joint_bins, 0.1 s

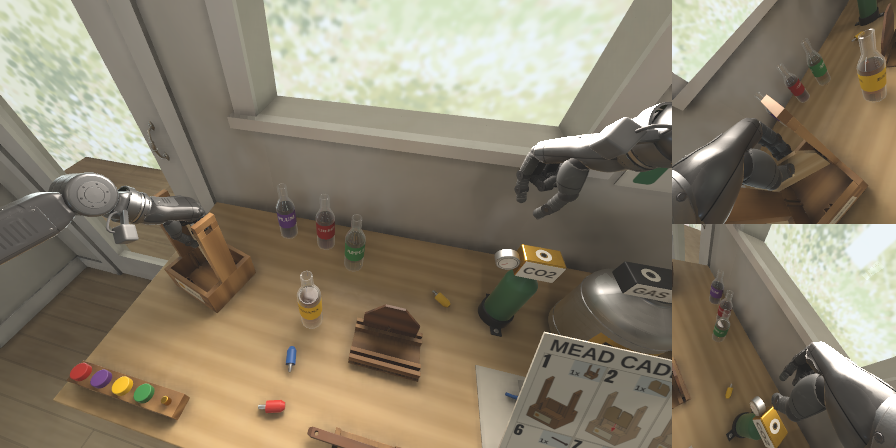R joints 91 87 -67 126 85 -77 31, 373 -340 361, 0 0 -100, 99 17 0, 11, tips 15 29 124, 15 65 126, 6 44 74, -10 40 66, -22 39 60. L joints 74 60 -82 91 100 -48 -30, 512 262 174, 4 -3 -100, -60 80 -5, 1, tips 15 -38 124, 24 -53 126, 7 -54 125, -10 -43 56, -22 -41 51. Torso joints 383. Base. Head -5 46. Camera 72 -8 656, 69 -6 -72, -9 -100 0

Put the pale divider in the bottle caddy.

128 128 128 128 128 128 128 28 128 128 128 128 128 128 128 128 128 128 128 128 128 128 128 129 129 125 134 111 132 155 0 128 128 128 128 128 128 128 128 128 128 128 128 128 128 128 128 128 128 128 128 128
